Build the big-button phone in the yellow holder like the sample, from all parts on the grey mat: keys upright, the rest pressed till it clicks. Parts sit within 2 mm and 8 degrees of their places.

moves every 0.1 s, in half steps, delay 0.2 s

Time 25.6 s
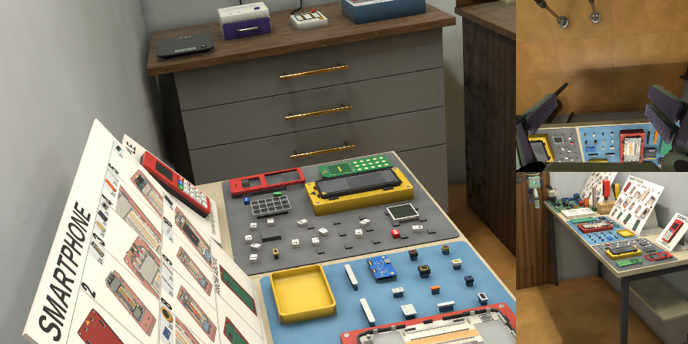C523 R619571436500600500504500400120e694549405

hold
B505500500
B516500500
B532500500
B546500500
B555500500
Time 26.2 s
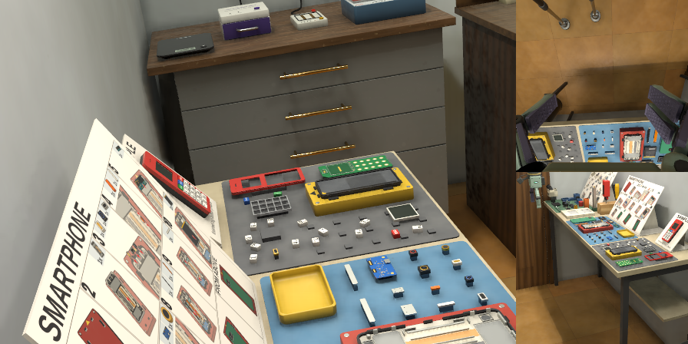C523 R610571436500600500504500400120e688549405

B558500500
B556500499
B548500499
B536500500
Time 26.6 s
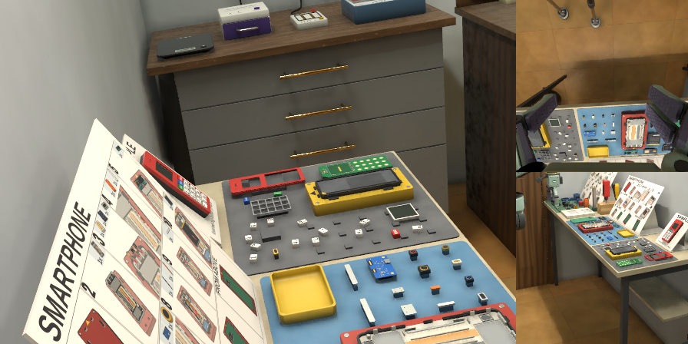C523 R589571435500600500504500400120e664549404

B521500500
hold
hold
hold
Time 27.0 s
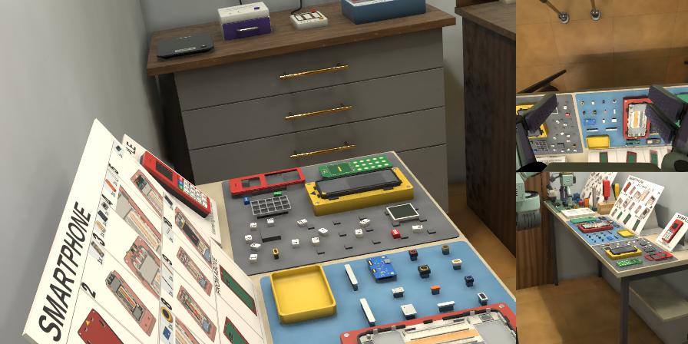C523 R578571434500600500504500400120e653549404

hold
hold
hold
R491504514500500500460e502476507
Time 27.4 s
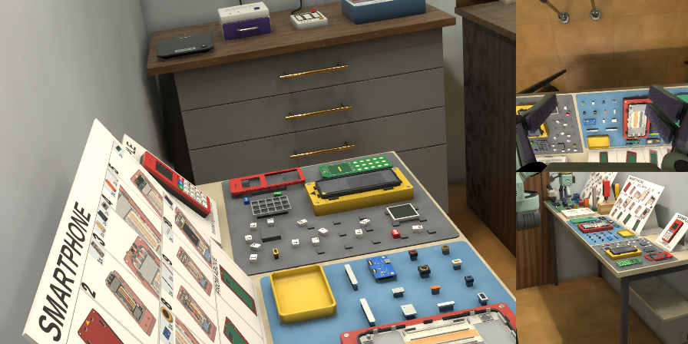C523 R579571434500600500504500400120e654549404

R480510530500500500460e498458512
R467520556500498500460e474458507
R455526574e446466500
R448530586e426468499
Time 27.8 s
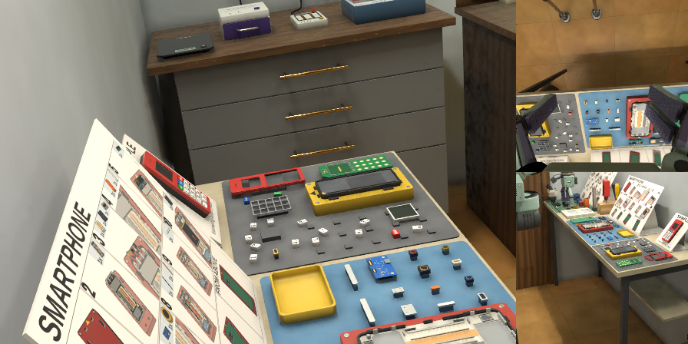C523 R574574443500600500505500400119e652543405

R445530590502498501460e418470503
R444530591502498501460e405482503
R444530591500498503460e397488506
R444530591e398484515
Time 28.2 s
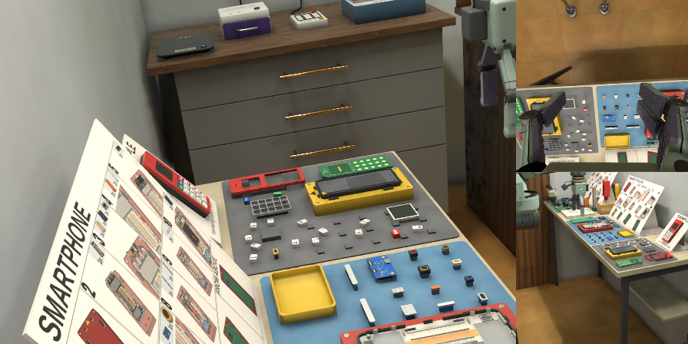C523 R564580459501600500506500400092e634536406

R446532592502498501500e393490521
R444532591e386502526
R444532591502498501500e378526527
R444530591e383524536
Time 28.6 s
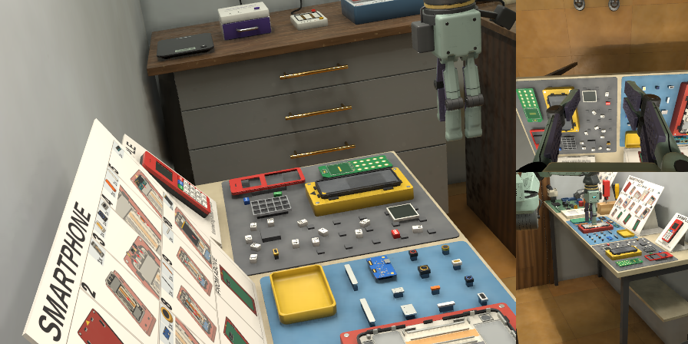C523 R553586478501600499507499400061e611534410

R444532594502498501500
R444530591e397516553
R443530593500498503500e395532556
R443532593e403530563
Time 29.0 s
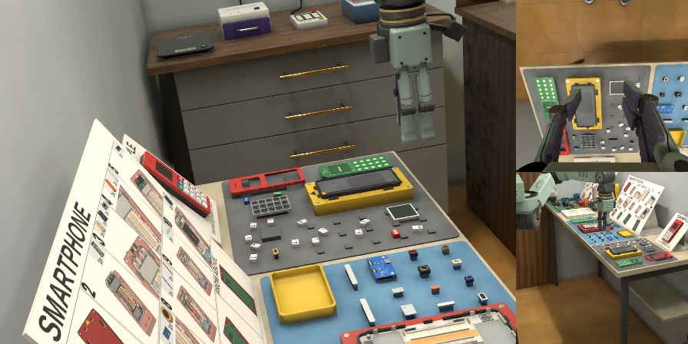C523 R542593497501600500508499400061e587537420

R444532594502498501500e415518570
R447530588502496501500e429510571
R449528582
R461522564
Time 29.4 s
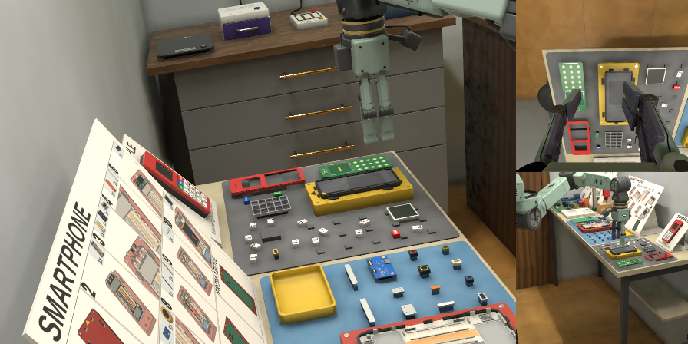C523 R529600519501600499510499401061e569541435

R473514543
R486506520
R495502506
hold
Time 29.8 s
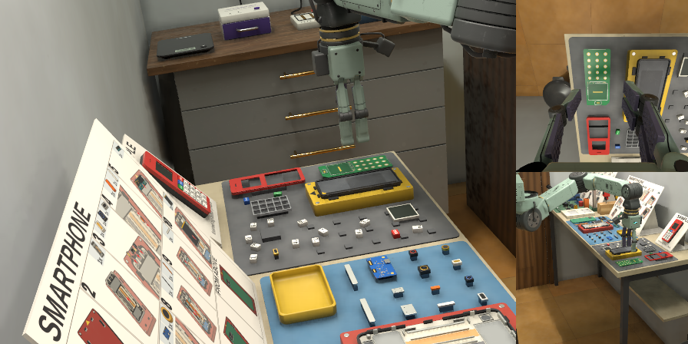C523 R525602526501600500510500401061e562543444

hold
R506514505500498503500
R510532510
R508546509
R503552505
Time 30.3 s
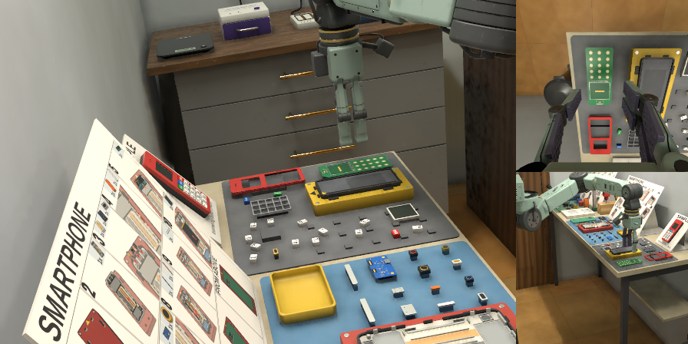C523 R525605527499600500511500401061e561544444

R502550501
R500540500
R501528498
R500516500
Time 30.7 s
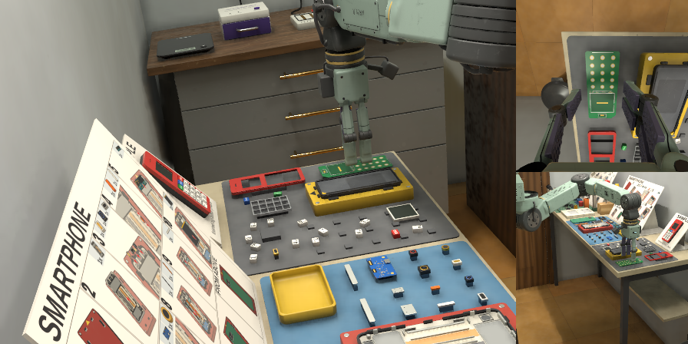C523 R526615528499600500511500401061e560549444

R500508500
hold
hold
hold
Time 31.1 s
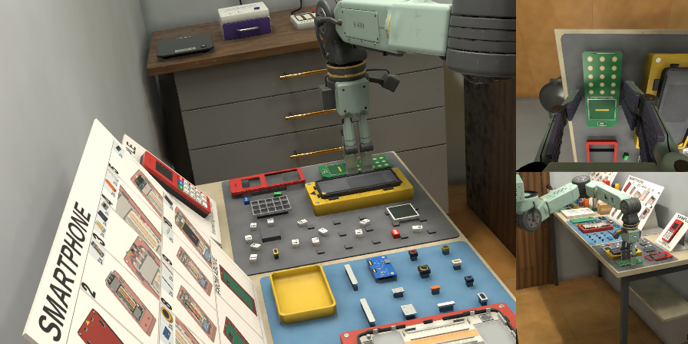C523 R526618528499600500511500401061e560550444

R498500499500500500487
hold
R500500500
hold
hold
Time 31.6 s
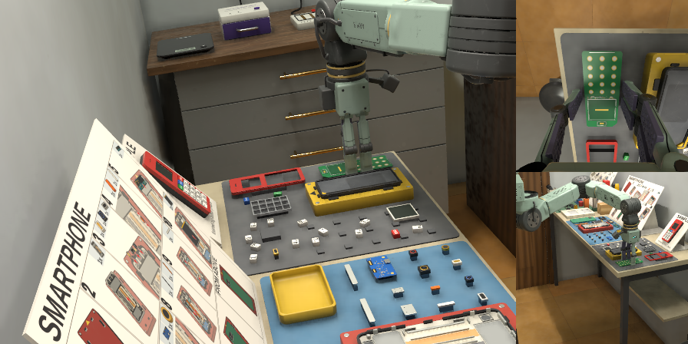C523 R526618528499600500511500401051e560550444

hold
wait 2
R500486500
R499472494
R497464475
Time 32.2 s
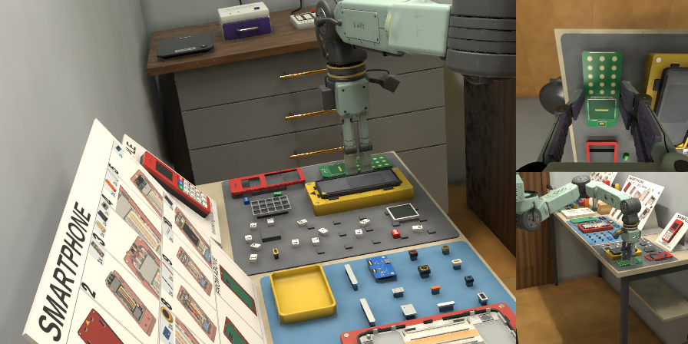C523 R526617528499600500511500401051e560549444

R495466449
R496478419
R494492403
R494500405
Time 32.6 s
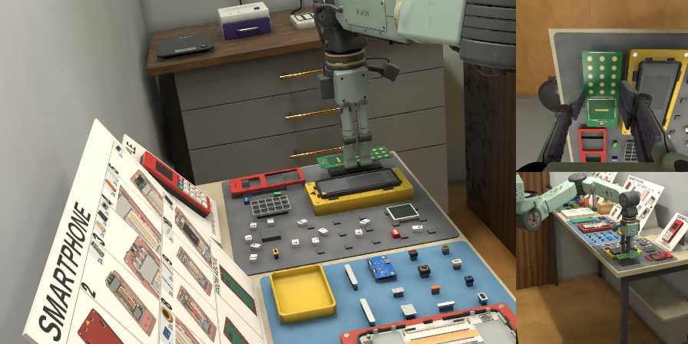C523 R525611518499600500511500401051e566547437

R493502420
R497500456
hold
R500500500
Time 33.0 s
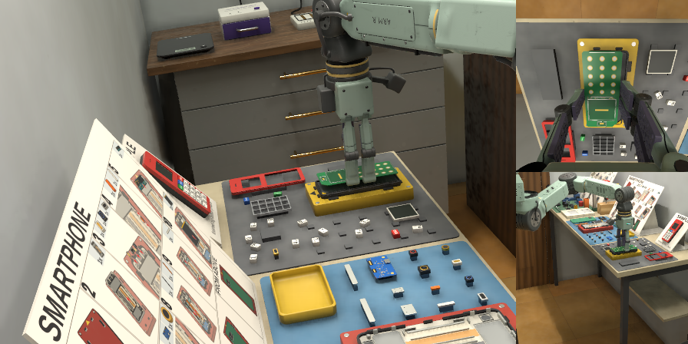C523 R524611502499600500511501401051e574548426

hold
hold
R500502500
R499506502
R499506502
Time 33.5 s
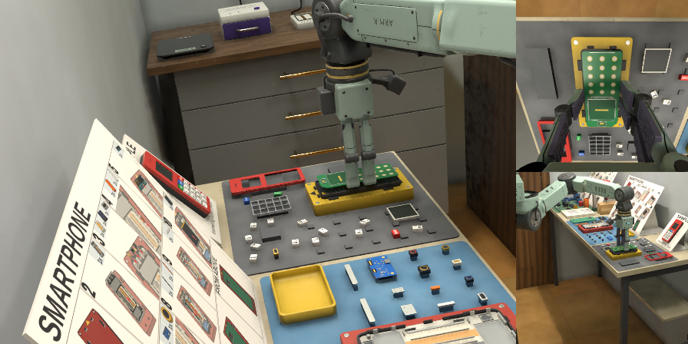C523 R524611502499600500511500401051e574548426

R499506502
hold
hold
R500500500501500498500
